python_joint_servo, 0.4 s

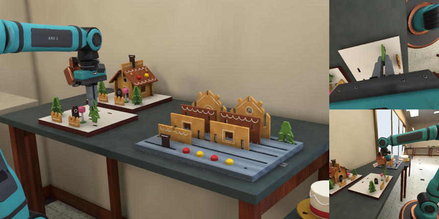R joints -25 -21 119 0 82 -80, 408 157 101, 0 -1 -100, -97 -25 0, 7. Camera -232 -1210 474, 55 79 -27, 81 -58 -4
arm.servo_j([-0.430, -0.363, 2.071, -0.008, 1.436, -1.389])
arm.gripper.move(0.007)

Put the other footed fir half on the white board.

arm.servo_j([-0.426, -0.363, 2.081, -0.003, 1.426, -1.393])
arm.gripper.move(0.008)
